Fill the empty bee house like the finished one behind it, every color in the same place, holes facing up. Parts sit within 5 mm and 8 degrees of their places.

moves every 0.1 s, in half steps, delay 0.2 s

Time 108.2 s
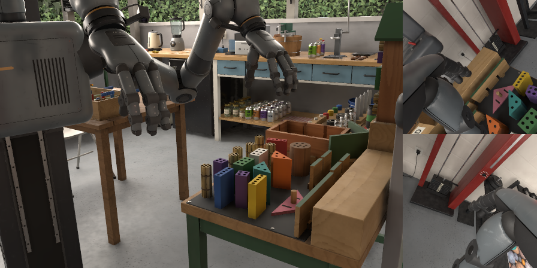C517 R473535394500600500557500418096t517487622i529606624m506607625r482607621e380493371 L536540480501600499443501582096t517513622i529394623m506393625r482393621e481552552

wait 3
Re500494497 Le494494502
R500502500e500490497 Le488490504
Re500486497 L498502501e485488503
Re500486497 Le484488505
Re500484497 Le484484505
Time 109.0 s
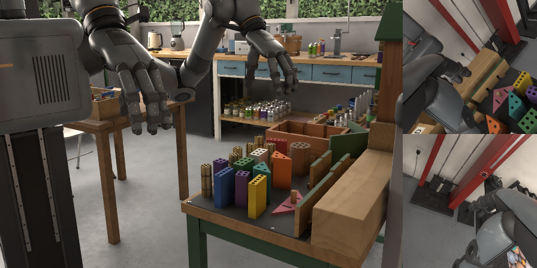C517 R473535394500600500557500418096t517487622i529606624m506607625r482607621e380491371 L536540480501600499443501582096t517513622i529394623m506393625r482393621e479550553

Re500482497 Le481480504
Re502480496 Le478478504
Re502478496 Le476476505
Re500476497 Le476474505
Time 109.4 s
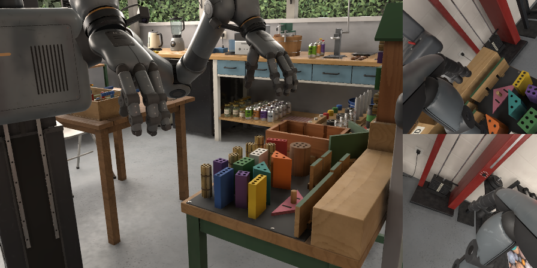C517 R473535394500600500557500418096t517487622i529606624m506607625r482607621e381487370 L536540480501600499443501582096t517513622i529394623m506393625r482393621e475546554

Re500476497 Le476472505
Re500476497 L499500498e476472505
Re502476499 Le476470505
Re503476498 Le476470505
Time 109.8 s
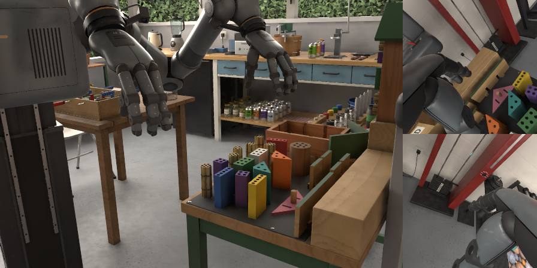C517 R473535394500600500557500418096t517487622i529606624m506607625r482607621e381482369 L536540480501600499443501582096t517513622i529394623m506393625r482393621e470540555

Re503476498 L498500501e478470504
Re502478499 L498500501e478470504
Re502478499 Le480470503
Re502478499 Le481472501
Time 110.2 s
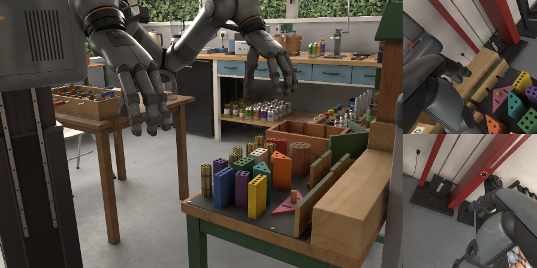C517 R473535394500600500557500418096t517487622i529606624m506607625r482607621e382477369 L536540480501600500443501582096t517513622i529394623m506393625r482393621e465533555

R500498500e502482499 Le484474502
Re502484499 Le486478501
Re502486499 L498498501e488482501
R500498500e500488500 Le491484502
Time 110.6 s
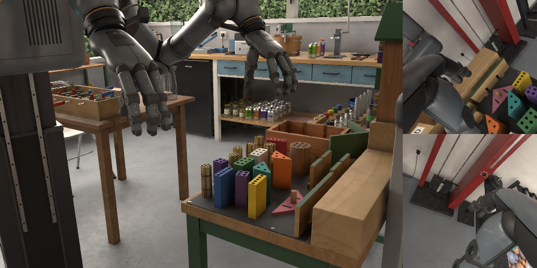C517 R473535394500600500557500418096t517487622i529606624m506607625r482607621e383472369 L536540480501600500443501582096t517513622i529394623m506393625r482393621e461527555

Re500490500 L500498500
Re500494500 Le497492500
hold
hold
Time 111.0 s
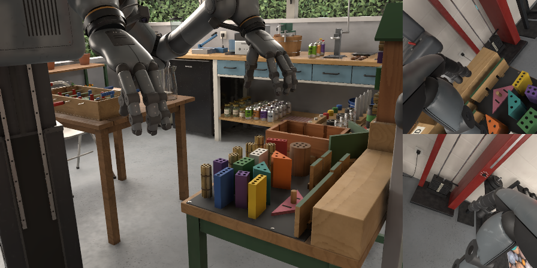C517 R473535394500600500557500418096t517487622i529606624m506607625r482607621e383470369 L536540480501600500443501582096t517513622i529394623m506393625r482393621e460525556

hold
hold
hold
R499500506504502499500
R499504516510504497500
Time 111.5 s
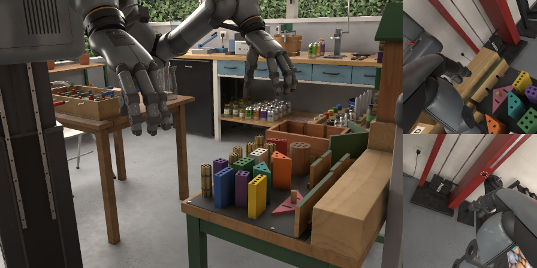C517 R473535394500600500557500418096t517487622i529606623m506607625r482607621e383470369 L536540480501600500443501582096t517513622i529394623m506393625r482393621e460524556

R501508529519506496500
R502510543531508495500
R503510555541512492500
R506506565550516491500
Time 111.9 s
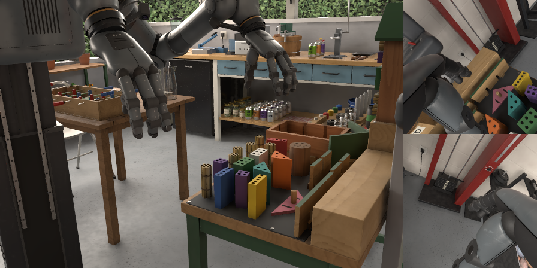C517 R473537401503599514554511416096t517487622i529606623m506607625r482607621e382474369 L536540480501600500443501582096t517513622i529394623m506393625r482393621e460524556

R507500574558520492500e489542498
R509490580568526492500
R512474583577532493500
R515460581585536495500
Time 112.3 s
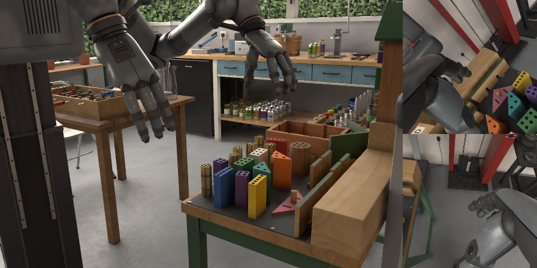C517 R475536418514583554542544421096t517487622i529606623m506607625r482607621e380484368 L536540480501600500443501582096t517513622i529394623m506393625r482393621e460524556

R518442569594542496500e472572508
R519426550602550500500e464574512
R522414526610554504500e459580518
R522408496618558508500e453584524
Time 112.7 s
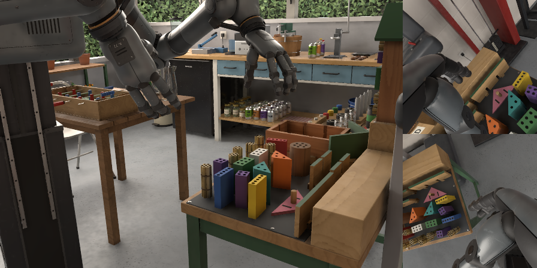C517 R480522434540532586523588457096t517487622i529606623m506607625r482607621e374499370 L536540480501600500443501582096t517513622i529394623m506393625r482393621e460524556

R520406460625560515500e448586531
R515414422631562520500e442586540
R506430386639562524500e435584547
R494452353651560526500e431580555
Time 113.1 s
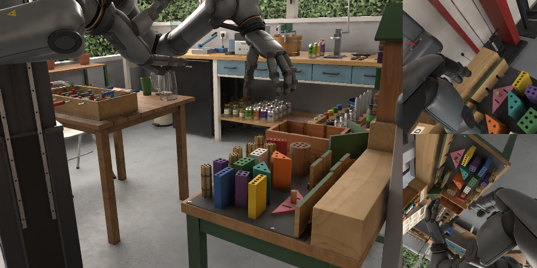C517 R486500426576467556510591539096t517487622i529606623m506607625r482607621e363517376 L536540480501600500443501582096t517513622i529394623m506393625r482393621e460524556

R479480322662558528500
R461504308669556525500
R453520321663552517500
R455524357645544508500
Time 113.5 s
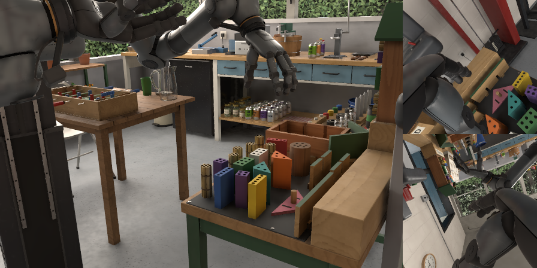C517 R481496381590477462536490593096t517487622i529606623m506607625r482607621e349532388 L536540480501600500443501582096t517513622i529394623m506393625r482393621e460524556

R463518398624538503500
R472510431607532501500 L500500500
R476506453593530501500e500508510
R476508468582528504500e506506505
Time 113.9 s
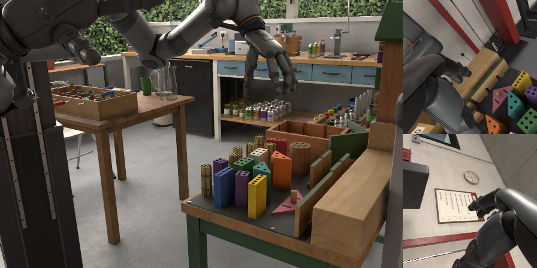C517 R473501359576528441557427539096t517487622i529606623m506607625r482607621e342536394 L536540480501600500443501582096t517513622i529394623m506393625r482393621e460524556

R472516476574528506500e504502502
R464524474566530509500
R452536471559532513500
R438550466555534517500
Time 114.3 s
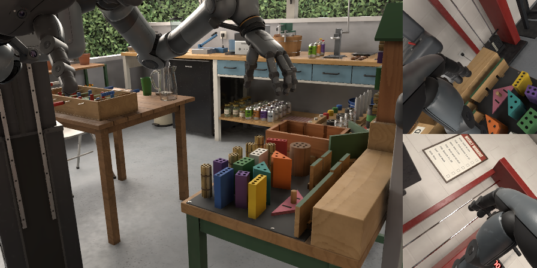C517 R467506354564558449563423489096t517487622i529606623m506607625r482607621e343537395 L536540480501600500443501582096t517513622i529394623m506393625r482393621e460524556

R424560464551538519500
R415566465547538520500
R406570470542538524500
R402570475538536524500
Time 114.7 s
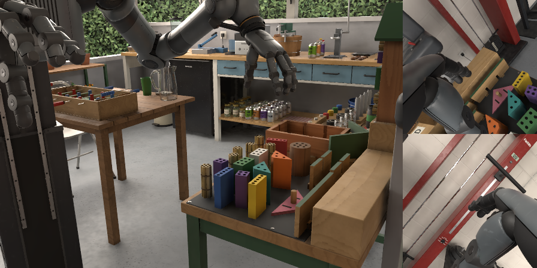C517 R450520347542583464562444445096t517487622i529606623m506607625r482607621e340539398 L536540480501600500443501582096t517513622i529394623m506393625r482393621e460524556

R401564481535534524500
R405558488532530524500
R409552495529526523500
R419544498525524521500
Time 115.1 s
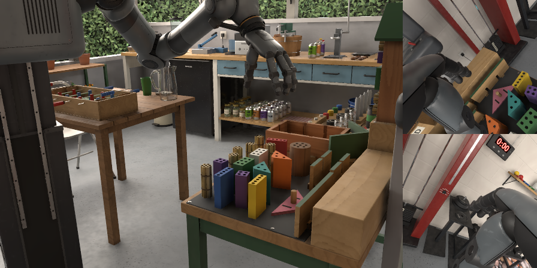C517 R425536343517597483550477417096t517487622i529606623m506607625r482607621e334540402 L536540480501600500443501582096t517513622i529394623m506393625r482393621e460524556

R430536502520522517500
R441530504516516515500
R454520504512512513500
R466514505509510508500
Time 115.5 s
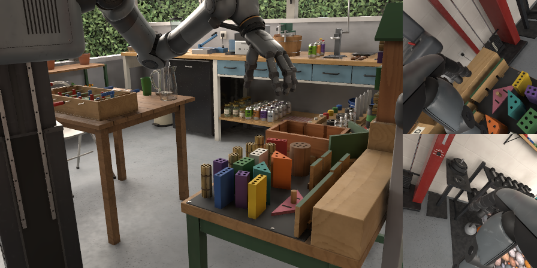C517 R412543344505600495540494409096t517487622i529606623m506607625r482607621e330541406 L536540480501600500443501582096t517513622i529394623m506393625r482393621e460524556

R480508503506506505500
R491504502
hold
hold
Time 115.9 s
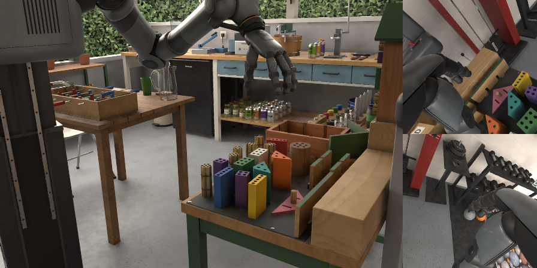C517 R406545345500600500536500407096t517487622i529606623m506607625r482607621e329541407 L536540480501600500443501582096t517513622i529394623m506393625r482393621e460524556

hold
B500500502
B500500506
B500500512
B500500519
B500500525
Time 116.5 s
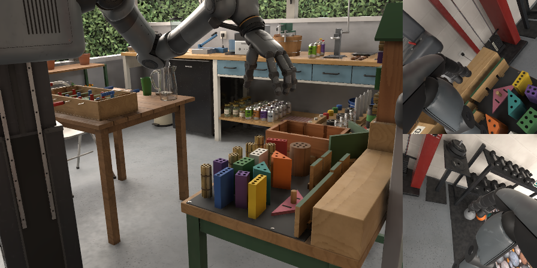C517 R408545345500600500537500407096t517487622i529606623m506607625r482607621e330541406 L536540481501600500442501581096t517513622i529394623m506393625r482393621e459524557

R503500500 L501500502 B500500530
B500500535
L500500503 B500500539
B500500544
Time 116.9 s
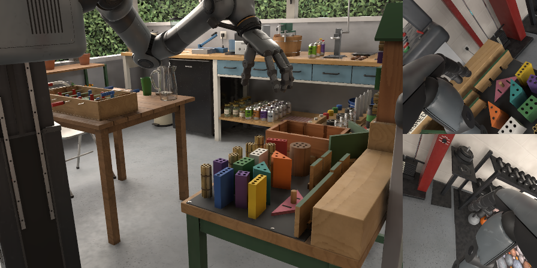C517 R419545347500600500544500410096t517487622i529606623m506607625r482607621e337541401 L536540493501600500436501577096t517513622i529394623m506393625r482393621e452524563

B500500549
B500500554
R501498502 B500500558
B500500562
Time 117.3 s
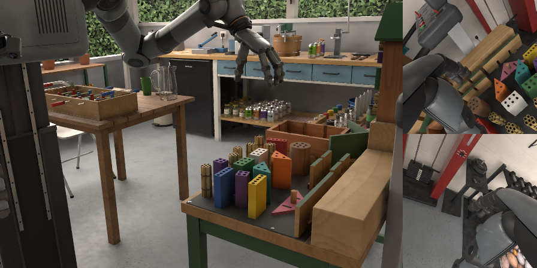C517 R440545355500600500558500418096t517487622i529606623m506607625r482607621e350541395 L532540517501600500424501565096t517513622i529394623m506393625r482393621e440524572

B500500566
B500500570
B500500573
L500500503 B500500576
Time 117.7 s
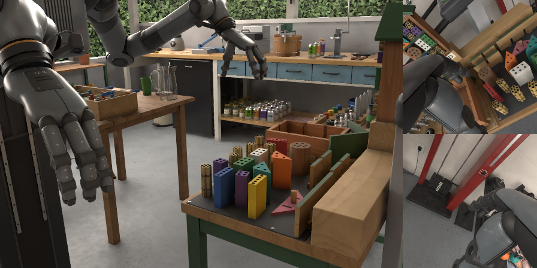C517 R465545369500600500573500431096t517487622i529606623m506607625r482607621e368541390 L523540546501600500413501549096t517513622i529394623m506393625r482393621e422524582

R501500502 B500500579
B500500581
B500500583
B500500584
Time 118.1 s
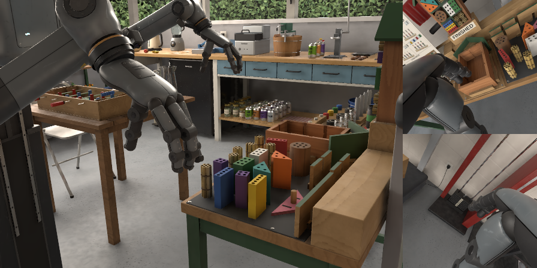C517 R490545391500600500587500450096t517487622i529606623m506607625r482607621e391541389 L505540577501600500404501527096t517513622i529394623m506393625r482393621e398524588

B500500586
B500500586
B500500587
B500500587
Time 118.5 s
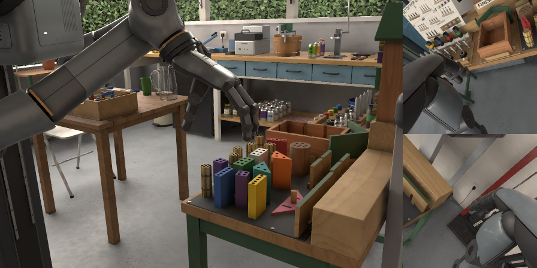C517 R508545417500600500596500471096t517487622i529606623m506607625r482607621e415541394 L481540602501600500400501505096t517513622i529394623m506393625r482393621e371524588

B500500587
B500500586
L499498498 B500500584
B500500582
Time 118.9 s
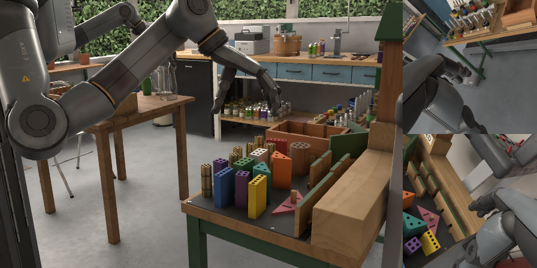C517 R523545456500600500600500500096t517487622i529606623m506607625r482607621e437541406 L443540625501600500403501476096t517513622i529394623m506393625r482393621e345524581

B500500581
B500500579
L500500500 B500500576
B500500572
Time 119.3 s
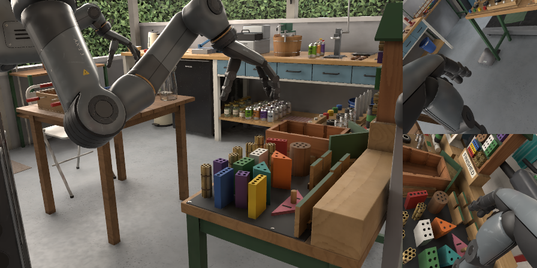C517 R525545487500600500598500521096t517487622i529606623m506607625r482607621e455541421 L411540634501600501410501456096t517513622i529394623m506393625r482393621e323524569

B500500569
R500500497 B500500566
B500500562
L502500499 B500500558
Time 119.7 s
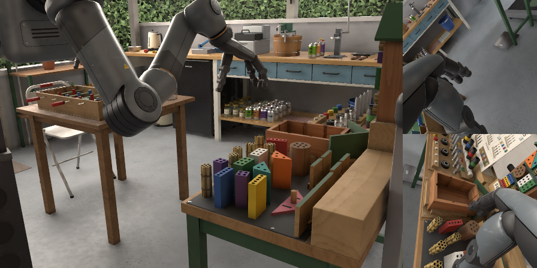C517 R521545520500600500590500544096t517487622i529606623m506607625r482607621e467541437 L375540636500600501424501436096t517513622i529394623m506393625r482393621e306524554

B500500553
B500500548
B500500543
B500500538
